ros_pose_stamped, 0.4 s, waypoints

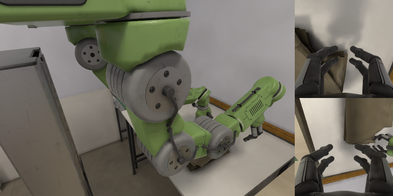R 610 -141 199, 10 24 -97, 1 97 24, 55, tips 18 -35 147, 18 36 146, -18 35 147, -18 -35 147. L 677 117 64, 27 7 -96, 96 -7 26, 30, tips 18 23 146, 18 -23 146, -18 -23 147, -18 23 147. Base. Camera -40 -415 684, 44 78 -44, 85 -52 -6
right_pose: {position: {x: 0.6099, y: -0.1407, z: 0.1993}, orientation: {x: 0.013, y: 0.991, z: 0.121, w: 0.050}}
right_gripper: {position: 0.0546}
right_thumb: {thumb_x: 0.0183, thumb_y: -0.0351, thumb_z: 0.1467}
right_index: {index_x: 0.0184, index_y: 0.0355, index_z: 0.1464}
right_middle: {middle_x: -0.0184, middle_y: 0.0354, middle_z: 0.1465}
right_ring: {ring_x: -0.0184, ring_y: -0.0355, ring_z: 0.1465}
left_pose: {position: {x: 0.6770, y: 0.1168, z: 0.0642}, orientation: {x: 0.721, y: 0.678, z: 0.122, w: 0.068}}
left_gripper: {position: 0.0295}
left_thumb: {thumb_x: 0.0184, thumb_y: 0.0229, thumb_z: 0.1465}
left_index: {index_x: 0.0184, index_y: -0.0226, index_z: 0.1464}
left_middle: {middle_x: -0.0184, middle_y: -0.0231, middle_z: 0.1467}
left_ring: {ring_x: -0.0184, ring_y: 0.0233, ring_z: 0.1468}
base: {forward: 0.0000, left: 0.0000, turn_left: 0.000}

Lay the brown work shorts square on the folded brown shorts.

right_pose: {position: {x: 0.6099, y: -0.1406, z: 0.1994}, orientation: {x: 0.013, y: 0.991, z: 0.121, w: 0.050}}
right_gripper: {position: 0.0547}
right_thumb: {thumb_x: 0.0183, thumb_y: -0.0358, thumb_z: 0.1467}
right_index: {index_x: 0.0184, index_y: 0.0352, index_z: 0.1464}
right_middle: {middle_x: -0.0184, middle_y: 0.0362, middle_z: 0.1462}
right_ring: {ring_x: -0.0184, ring_y: -0.0356, ring_z: 0.1464}
left_pose: {position: {x: 0.6903, y: 0.1148, z: 0.0655}, orientation: {x: 0.721, y: 0.676, z: 0.134, w: 0.080}}
left_gripper: {position: 0.0293}
left_thumb: {thumb_x: 0.0184, thumb_y: 0.0230, thumb_z: 0.1465}
left_index: {index_x: 0.0184, index_y: -0.0228, index_z: 0.1463}
left_middle: {middle_x: -0.0184, middle_y: -0.0238, middle_z: 0.1463}
left_ring: {ring_x: -0.0184, ring_y: 0.0237, ring_z: 0.1467}
base: {forward: -0.0001, left: -0.0002, turn_left: 0.000}
